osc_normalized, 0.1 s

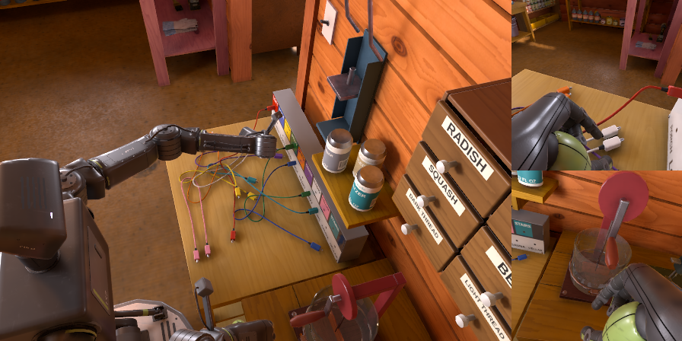R 400 -220 253, 9 37 -93, 97 -23 0, 12, tips 15 28 124, 15 66 125, 7 44 74, -10 40 66, -22 40 59. L 617 450 71, 44 38 -81, 65 -76 0, 12, tips 15 -28 124, 15 -66 125, 6 -44 74, -10 -40 66, -22 -39 59. Base. Camera 318 -480 1125, 19 59 -78, 96 -29 1

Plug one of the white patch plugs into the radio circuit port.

[0.000, 0.000, 0.000, 0.000, 0.000, 0.000, 0.74, 0.000, 0.000, 0.000, 0.000, 0.000, 0.000, 0.000, 0.000, 0.000, 0.000, 0.000, 0.000, 0.000, 0.000, 0.000, 0.000, 0.000, 0.000, 0.000, 0.000, 0.000, 0.75, 0.000, 0.000, 0.000, 0.000, 0.000, 0.000, 0.000, 0.000, 0.000, 0.000, 0.000, 0.000, 0.000, 0.000, 0.000, 0.000, 0.000, 0.000]
